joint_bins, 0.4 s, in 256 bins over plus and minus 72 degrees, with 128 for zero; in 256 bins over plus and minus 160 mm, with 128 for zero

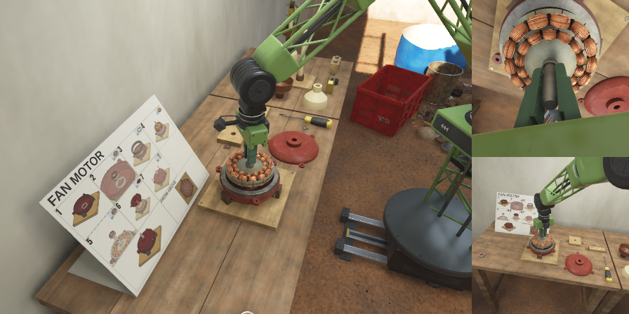R joints -2 45 84 0 51 -1, 965 30 121, 0 0 -100, 5 -100 0, 16. Torso joints 580. Base. Camera 1189 687 728, -20 -73 -65, -96 27 0

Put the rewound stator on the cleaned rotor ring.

128 129 129 128 126 128 1 128 128 128 128
